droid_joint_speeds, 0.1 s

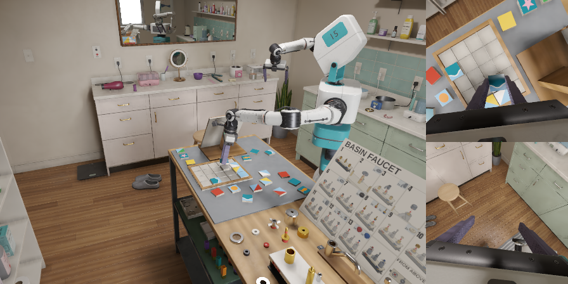R joints 149 23 -133 91 -60 103 -48, 441 -283 337, 0 -50 -87, -100 0 0, 128. L joints 104 58 -114 80 93 -72 45, 552 428 67, 15 6 -99, 41 -91 1, 46. Torso joints 378. Base. Camera 101 1706 850, 33 -83 -45, -93 -38 1

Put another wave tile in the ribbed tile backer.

[0.00, 0.01, 0.00, 0.02, 0.00, -0.01, 0.01, 0.00, -0.25, -0.55, -0.11, -1.38, 0.38, 0.03, -0.02, 0.72, 0.004, 0.000, 0.000, 0.00]
